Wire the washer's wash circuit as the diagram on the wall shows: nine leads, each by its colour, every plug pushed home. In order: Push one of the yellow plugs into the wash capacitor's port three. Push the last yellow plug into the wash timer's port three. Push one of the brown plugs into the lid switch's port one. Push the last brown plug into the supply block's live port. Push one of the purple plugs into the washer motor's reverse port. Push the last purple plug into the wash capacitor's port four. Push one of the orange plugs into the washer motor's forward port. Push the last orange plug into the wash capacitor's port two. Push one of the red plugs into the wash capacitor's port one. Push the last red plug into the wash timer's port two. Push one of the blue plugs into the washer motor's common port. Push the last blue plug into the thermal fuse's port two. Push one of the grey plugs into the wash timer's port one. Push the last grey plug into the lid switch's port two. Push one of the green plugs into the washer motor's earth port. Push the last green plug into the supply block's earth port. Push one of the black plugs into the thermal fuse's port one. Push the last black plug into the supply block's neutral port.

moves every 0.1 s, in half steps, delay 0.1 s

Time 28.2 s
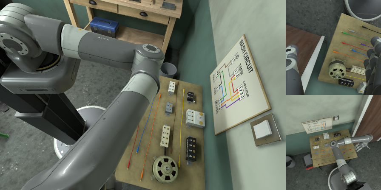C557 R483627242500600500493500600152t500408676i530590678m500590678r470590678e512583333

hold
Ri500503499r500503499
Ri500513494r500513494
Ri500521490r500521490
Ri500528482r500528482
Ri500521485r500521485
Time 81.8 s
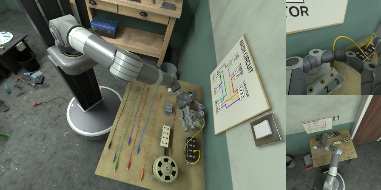C557 R599670319558521422421493439000t500489658i530595677m500508661r470595676e494591334

Ri500509495r500509495
hold
Rt500505497i500502499m500493496r500502499
R500502500i500498501m500492495r500498501
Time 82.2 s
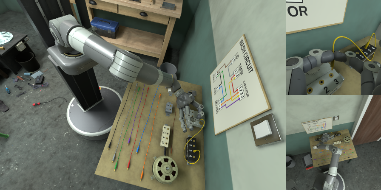C557 R599670318558521422421493439000t500489659i530606670m500508661r470606670e494591334

R498512505t500506496i500495503m500491494r500495503
R497522508i500493504r500494504
R501524502i500493504m500490494r500493504
R504522494i500494503r500494503
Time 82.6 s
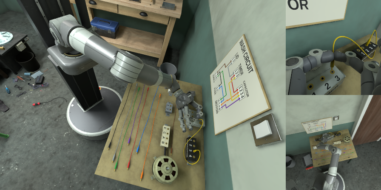C557 R599673319558521422421493439000t500489659i530601673m500508661r470602673e495593334

R500514496
R496506502i500497501r500497501
R491508509t500507495i500498501m500489493
R485508514t500509495m500487492r500498501
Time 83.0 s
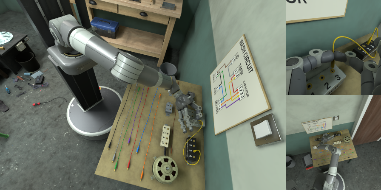C557 R599675319558521421421493439000t500489659i530596676m500508661r470596676e495595334

R480510519t500509494m500485491
R478514519t500510494m500485490
R485516519t500511493i500501499m500483489r500501499
R492518511i500502499m500482488r500502499
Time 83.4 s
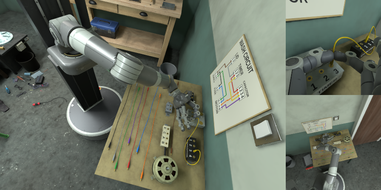C557 R596675321559520421421494439000t500489659i530595676m500509661r470595676e495595334

Rt500512492m500481488r500503499
Rt500513491m500481487r500502499
hold
Ri500499501m500479486r500498501
R496516506t500514490m500478485
R495526507t500515490i500500499r500500501
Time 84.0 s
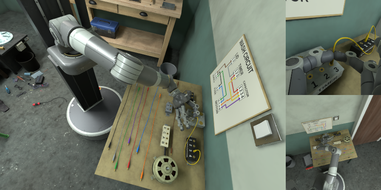C557 R596675322559519421421493439000t500489660i530597676m500509661r470597675e495595334

R492538506t500515489i500501499m500477484r500502499
R492540506i500502499
Rt500516489m500476483
hold
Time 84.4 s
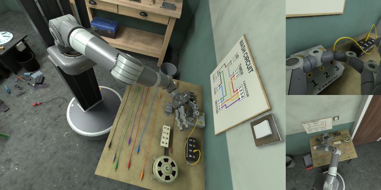C557 R596676322559518421421494439000t500489660i530598675m500509661r470598675e496597335

Rt500517488i500499500m500475482
R492528506t500517487m500474481r500499501
R492516506t500517488i500498501m500475482r500498501
R492500506t500516488m500476483r500497501
R494496505t500511491i500505498m500482487r500504498
Rt500501495i500518490m500497494r500517490
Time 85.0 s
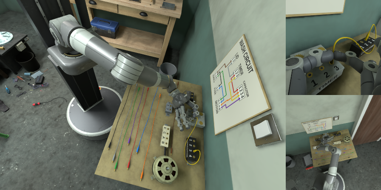C557 R596676322558520421421493439000t500489660i530597675m500508662r470597676e495596334

Rt500492499i500524485m500508498r500520488
Rt500491499i500522485m500511499r500516490
Rt500491499i500512491m500512501r500514489
Rt500495499i500506495m500506501r500510492
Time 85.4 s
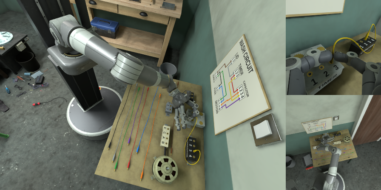C557 R595676322558521422421493439005t500484659i530619662m500513659r470614665e495595334

R500500500t500499499i500503497
R498498501t500499500r500504497
R489484514504500503500e491488491
R478468528507502505500i500503497
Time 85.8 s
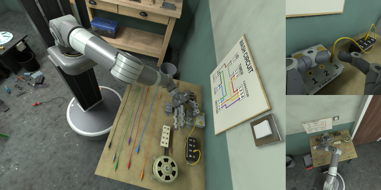C557 R594675323558522422421493439016t500479658i530622659m500519660r470625657e494594333

R476448534511504508500
R483438537514508511500
R491450540517516512500
R499470545517524512500i500504496
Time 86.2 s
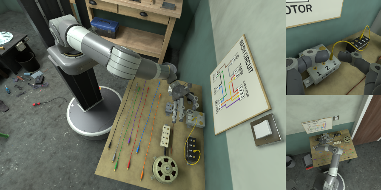C557 R590664331553532422419493442017t500479658i530622660m500519660r470625657e493583334

R506482548519530511500
R505486551519532511500e537504549
R502488550520530508500i500504496
R504488549519530506500
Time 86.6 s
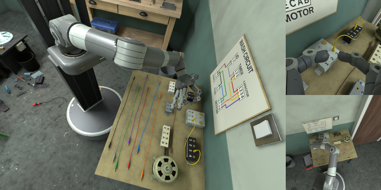C557 R590660340535545418410493458017t500479658i530622660m500519660r470625657e498583341

R506486548519530506500
R505488551521530506500
R503492547522530505500
R503494547521530503500e524508550
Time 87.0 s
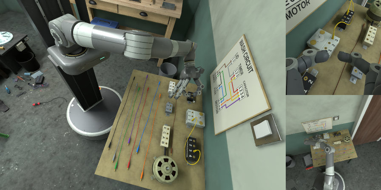C557 R590658351514559421403494478017t500479658i530622660m500519660r470625657e505582353

R503498547521530501500e524512549
R503502547521530501500e521512548
R505502547520528499500
R505506547520528499500
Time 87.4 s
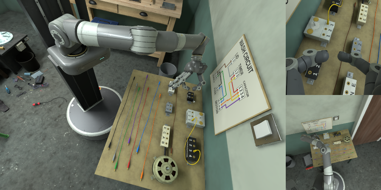C557 R590658362495572430400494501017t500479658i530622660m500519660r470625657e510583364

R503512547521530497500
R503514547520530495500
R503516547520528495500
R503520547522528494500
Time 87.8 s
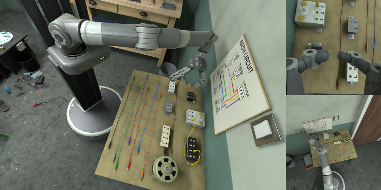C557 R591660373482581445403494523017t500479658i530622660m500519660r470625657e513587374

R504524545521528492500
R504524545518530491500
R503526547518530491500
R503528547519528489500e503516492
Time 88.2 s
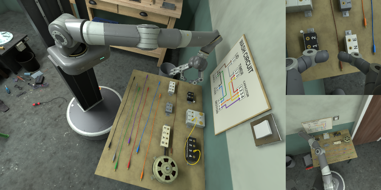C557 R592666384476590463410494543017t500479658i530622660m500519660r470625657e515590380

R503528547518528487500
R504528545518528487500
R503528547518528487500
R502528546515528486500
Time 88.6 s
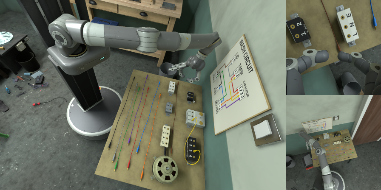C557 R592672395478596480421495562017t500479658i530622660m500519660r470625657e515593378

R502516528509518491500
R502504508
R500500500502500499500
R499500498
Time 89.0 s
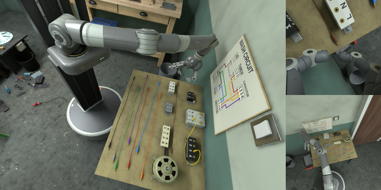C557 R593676402482598490430495572017t500479658i530622660m500519660r470625657e514593374

R496502497
R481526483505500502500
R466550466508502503500
R466556466508502503500
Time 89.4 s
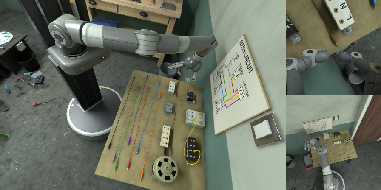C557 R591679401482598491430493571017t500479658i530622660m500519660r470625657e513593371

R476546478505502502500
R489538492e496528482
R497532499e502524499
R500520500e502510504
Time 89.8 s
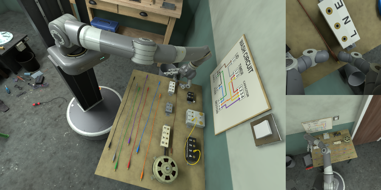C557 R586689396481598495431490572017t500479658i530622660m500519660r470625657e511598362

R499506498e498506496
Re498504496
Rt500503500i500503497m500497500
Rt500504501m500495500
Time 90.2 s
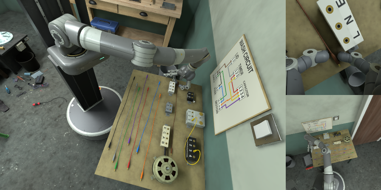C557 R586692395481598496432490572016t500479657i530622660m500519660r470625657e511599362

Rm500495500
R498502501t500504501m500495500
Rm500495500
Rt500503500m500495500
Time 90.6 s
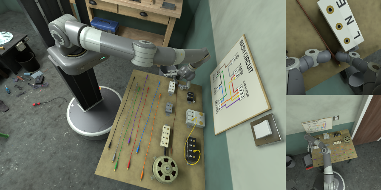C557 R586692395481598495432490572007t500483657i530621660m500514660r470625657e511599362

Rt500503500m500495500
Rt500504500m500495500
R498500501m500500499
R498490501t500499500m500499499
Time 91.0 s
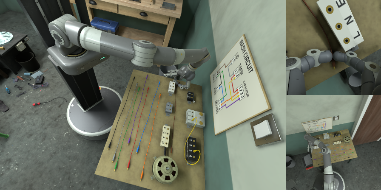C557 R586692395481598495432490572000t500486658i530621660m500509661r470625657e511599362

R500476500t500501499i500502498m500495497r500498501
R499458498t500502498i500500499m500493497r500497503
R500448500t500503498i500498502m500493497r500495504
R500462500i500496503m500494497r500492506
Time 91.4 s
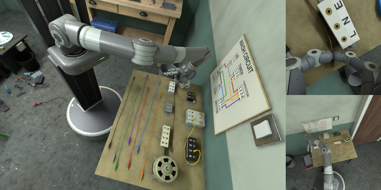C557 R586685395481598495432490572000t500487657i530619662m500507659r470623659e510594361

Rt500504498i500496503m500493496r500492506
R500500500501500502500i500495504m500492496r500492506
Rt500505498i500496503r500492505
R500500500r500492505
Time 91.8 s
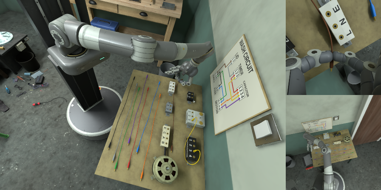C557 R586682396480598496432489572000t500487657i530611668m500506660r470614666e510593361

R499496498i500498501r500492505
R494460492498494501500i500498501m500492495r500492505
R489418483496488502500t500505497r500492505
R482400471494480505500t500507497i500497502m500490494r500492504e486446489
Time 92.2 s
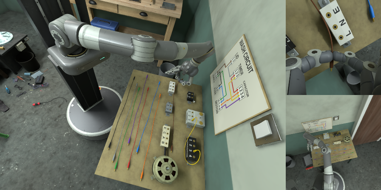C557 R585676394480598494429490570000t500487658i530608670m500506660r470604671e509587360

R473404462491472509500t500508496i500495503m500488493r500493504e485450487
R472410456489468510500t500509495m500486491r500494503e480448487
R471408454488468508500t500509494i500498501m500485490e480442490
R469408455486468509500t500510494i500498501m500484490r500499500e473440491
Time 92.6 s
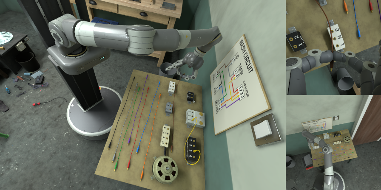C557 R580655385478596483416490554000t500488658i530604673m500506660r470596676e504575356

R469406455486466509500m500483489e472444489
R471406454486468507500r500501499
R470408452485468505500t500511493i500498501m500482488
R468408453487468504500e461444483
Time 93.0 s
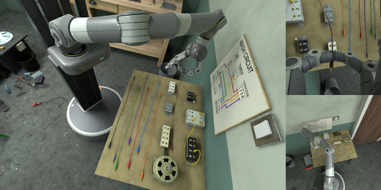C557 R574636376480593470407491535000t500488658i530603673m500506660r470596676e499565354

R469408455487468504500e457448481
R471408454487468504500t500512492i500498501m500481487r500499501e455450482
R471406454486468503500e452452479
R469408455485468501500e444446481
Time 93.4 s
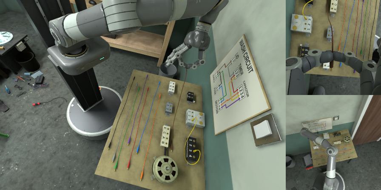C557 R567616366487589457401492511000t500488658i530601674m500506660r470596675e489553349

R469410455485468501500i500498501e436442487
R469410455485468501500e436452482
R468410458486470498500e431458478
R463420465488474497500e425454483
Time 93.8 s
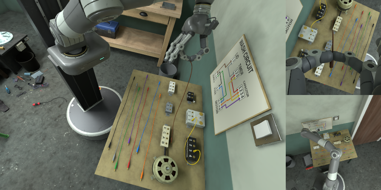C557 R561595356501584445401492486000t500488658i530599675m500506660r470595676e475541344

R452430474488476497500e425462483
R443440488485480496500t500511493i500498500m500483488r500499500e426470480
R434452497485484496500m500482488e426472485
R424466508487490495500t500512492i500498501m500481487e423470493
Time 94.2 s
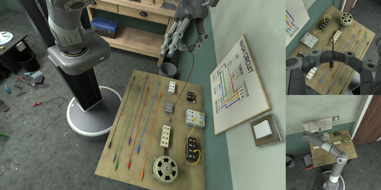C557 R551579350515577438405493468000t500488658i530598675m500506660r470595676e458533339

R414476520487494495500i500497501e423468502
R406484530487498495500e422464513
R404494536488500497500e424464521
R415508535489500496500e437470522
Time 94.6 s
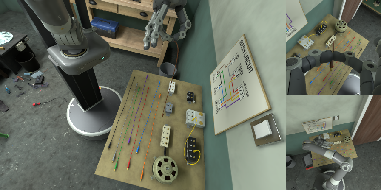C557 R532572353523570432408493462000t500488658i530595676m500506660r470594676e440527338

R432522529489502496500e456478519
R457542521490500498500
R484560517492498497500
R510574511492498497500t500511493m500483488e536500509
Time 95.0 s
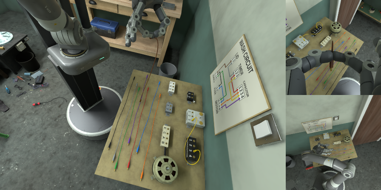C557 R517577359526562426408493461000t500488658i530594676m500506660r470594676e430522341

R528584507493498499500t500509495m500485491e558504510
R546584507495496498500t500510494m500484489e572508512
R557580508496494495500t500512493m500482488e580512514
R567574510496494495500m500481487e583514524
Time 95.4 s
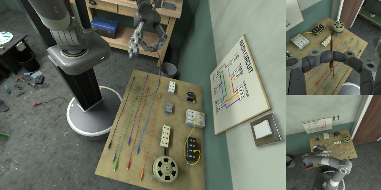C557 R524596361529556423409493460000t500488658i530594676m500506660r470594676e446523345

R576568510496494497500e585518528
R583566511496494497500e591534518
R585568510496494495500t500512492e598552506
R587568509496492495500e598564499
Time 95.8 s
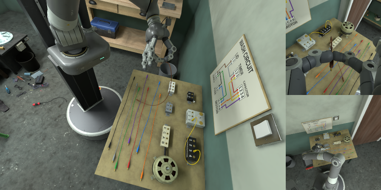C557 R541612363533551421410492457000t500488658i530594676m500506661r470594676e467530351

R588566511496492495500e591570500
R588566511494494496500e586576503
R588568511494494496500e580580505
R589568510495492494500e574584506
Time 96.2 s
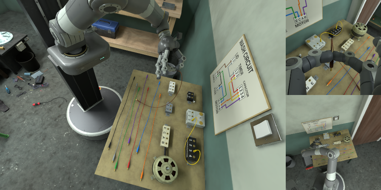C557 R561626365537547420411492454000t500488658i530594676m500506661r470594676e486546353

R588568508495492494500e568586507
R587568509494492496500e561588511
R587568509494492496500e555590513
R587566509495494494500e549588518
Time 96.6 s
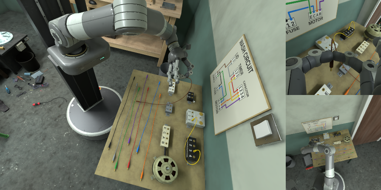C557 R581641368542541419413492451000t500488658i530594676m500506661r470594676e501565357

R585566510495494494500e545590525
R582564509490492494500e539586530
R580560508489492492500e535584536
R564558504489494492500e529576537
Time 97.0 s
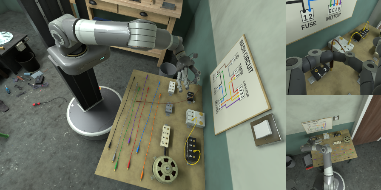C557 R597653369546536418415492449000t500488658i530594676m500506661r470594676e508579362

R549560501489496492500e520570532
R531560496488496490500e516566528
R516560492488496490500e510558522
R505540493491496495500
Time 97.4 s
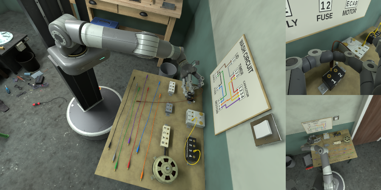C557 R609667370550524417415493447000t500488658i530594676m500506661r470594676e514598372

R500518496496498497500
Rt500512493m500482488
Rt500508495i500499500m500487492r500499500
Rt500506496m500490494
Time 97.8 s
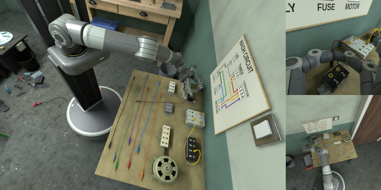C557 R610671369551520417416493447000t500488658i530594676m500506661r470594676e514600372

R500502500
R498514501i500501500r500501500
R496526502t500504498i500503499m500493496r500503499
R501528497i500508497m500494497r500508497
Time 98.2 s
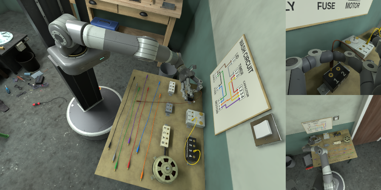C557 R610672369551521417416493447000t500488658i530593676m500506661r470593676e514601373

R502520495i500510495r500510495
R500510496i500511495r500510495
R495506503i500508496m500494496r500508496
R490504512
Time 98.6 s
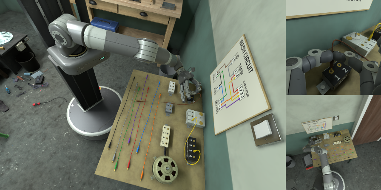C557 R610677368551520417416493447000t500488659i530603672m500506661r470603672e514604373

R486504518t500505497i500499500m500492495r500501500
R484506521m500493496r500498501
R484510521i500501499r500500499
R488512517i500503498m500492495r500502498
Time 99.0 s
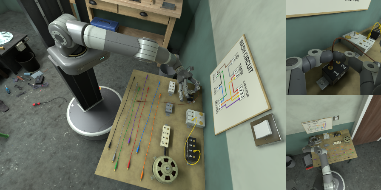C557 R608677371551520417416494447000t500487659i530605671m500506661r470607671e515604374

R496510506t500506496i500504498m500491495
Rm500490494
Rt500507495m500489493
Rt500508495
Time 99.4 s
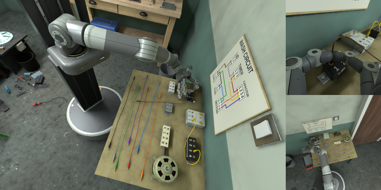C557 R607677373552520417416494446000t500487660i530609669m500507661r470608669e515604375

Ri500499501m500488493
R496510502t500509494i500498501m500487492r500499501
R496514502m500486491
R496520502i500499500
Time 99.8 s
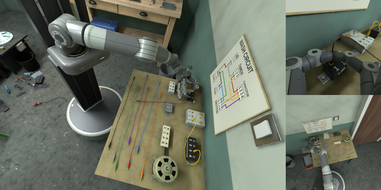C557 R607677373552520417416494446000t500487660i530609669m500507661r470608669e515604375

R495528503t500510493m500485490
R495534503m500484490
R495534503t500511492m500484489e501524502
R494530505i500499501m500483488r500499500
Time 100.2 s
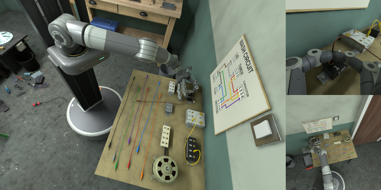C557 R607679372552519416416494447000t500487660i530608669m500507661r470607670e515606376

hold
Rt500513492i500498502m500481488r500498501
R495528507
Rt500513491i500497501m500480486r500498502
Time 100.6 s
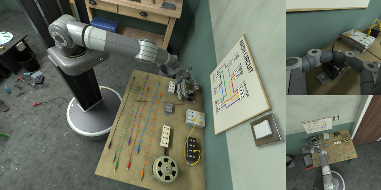C557 R607679372552518416416494447000t500487660i530607670m500507661r470606670e515606375

hold
R495520507t500514490i500498501m500478485r500497502
R495504507t500515490i500497502r500496502
R495496507t500513491i500499501m500480486r500499500
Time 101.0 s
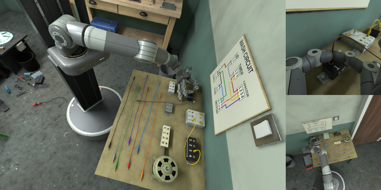C557 R607679372552519416416494447000t500487660i530604672m500507661r470604672e515606375

R494496505t500505494i500508495m500492492r500509494
Rt500496497i500516489m500506497r500518488
R496496506t500493498i500516489m500512499r500519487
Rt500493499i500515489m500513500r500515489
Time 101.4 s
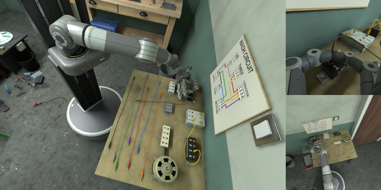C557 R606678372551520417416493447000t500485659i530609669m500507660r470610668e515605375

R500498500t500495499m500509501
R500500496t500498500i500506495m500503500
hold
R493490508503500501500t500501500m500499500
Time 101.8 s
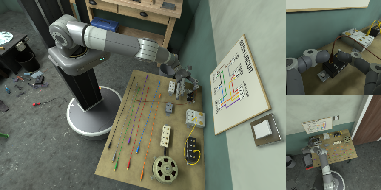C557 R606678373551521417416493446015t500480658i530624657m500518660r470625657e515604375

R484470526506500504500
R473450531511500508500
R463436525518500514500e484428463
R449440509523496515500e471420436
